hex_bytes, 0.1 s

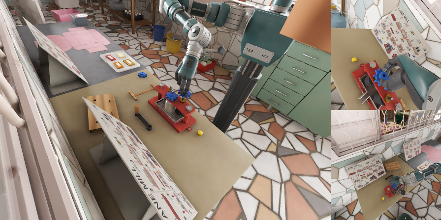R 135 417 553, -1 100 1, -38 1 -92, 20, tips 15 29 124, 23 65 125, 6 64 125, -10 42 56, -22 41 51. Base. Camera 592, 8 71 70, 99 -11 0

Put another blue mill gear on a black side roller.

8018018057F780B7EFF22800800800800800800800800800800800800800800800800800800
